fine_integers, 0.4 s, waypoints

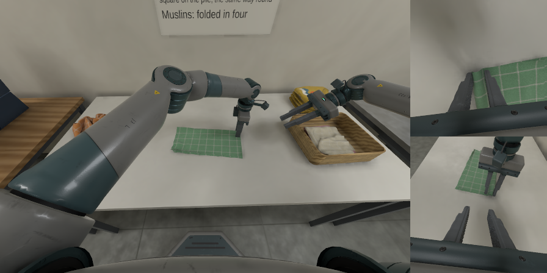R 601 -365 141, 0 76 -65, 100 -1 0, 41. L 651 -180 14, 0 1 -100, -99 13 0, 26. Base. Head 0 49. Camera 133 -4 576, 66 0 -75, 0 -100 0
60096,-36496,14129,-17123,-17010,-7910,4078,65122,-18036,1368,-20687,23636,106,2648,0,0,0,-7,8503

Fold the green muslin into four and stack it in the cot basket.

60121,-36500,14120,-17122,-17009,-7910,4078,64495,-17945,1152,-20663,23610,80,1436,-1,8,1,-7,8476
